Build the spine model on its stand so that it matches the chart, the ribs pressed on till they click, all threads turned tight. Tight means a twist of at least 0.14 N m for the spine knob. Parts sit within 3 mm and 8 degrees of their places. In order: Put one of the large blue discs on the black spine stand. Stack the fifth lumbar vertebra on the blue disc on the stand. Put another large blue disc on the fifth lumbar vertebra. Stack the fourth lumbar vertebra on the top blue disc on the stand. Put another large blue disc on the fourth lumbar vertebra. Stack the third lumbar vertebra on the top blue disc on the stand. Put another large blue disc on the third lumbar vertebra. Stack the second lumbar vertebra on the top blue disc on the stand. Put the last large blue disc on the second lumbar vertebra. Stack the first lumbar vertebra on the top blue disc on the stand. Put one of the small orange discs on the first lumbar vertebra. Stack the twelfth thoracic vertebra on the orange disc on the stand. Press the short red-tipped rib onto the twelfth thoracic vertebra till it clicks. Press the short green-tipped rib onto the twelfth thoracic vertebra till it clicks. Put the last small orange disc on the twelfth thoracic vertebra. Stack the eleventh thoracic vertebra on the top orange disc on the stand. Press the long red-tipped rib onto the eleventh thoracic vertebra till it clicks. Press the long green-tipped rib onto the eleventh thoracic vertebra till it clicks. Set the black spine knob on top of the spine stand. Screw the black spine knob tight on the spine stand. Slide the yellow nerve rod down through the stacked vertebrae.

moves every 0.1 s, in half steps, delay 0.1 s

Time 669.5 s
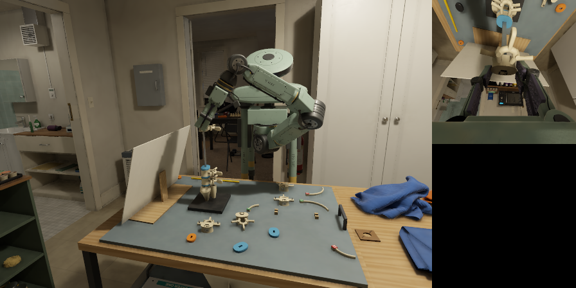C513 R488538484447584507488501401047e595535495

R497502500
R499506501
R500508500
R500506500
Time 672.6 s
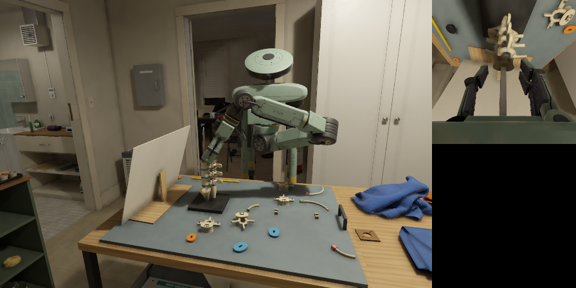C513 R495568482446584507488500401062e609553494

R588550424494502500500
R578568414494502500500
R574572410494504500500
R574574407494504500500
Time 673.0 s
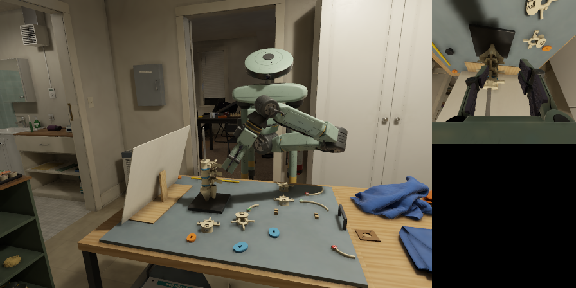C513 R513576468446584504487496401059e621564498

R572572408496504499500
R570570408494504497500
R568570404493504499500
R567570406494504500500e499546496
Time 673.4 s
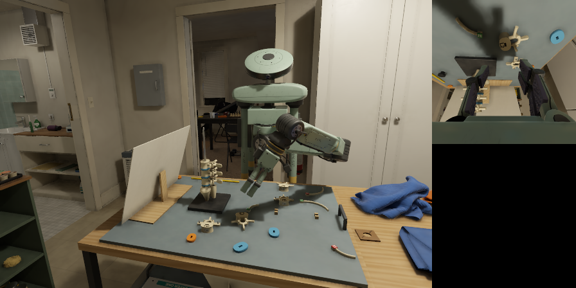C513 R530593446446584503483493402059e625577500

R564570408496504499500
R551556427496502499500
R536538448496502499500
R519520470
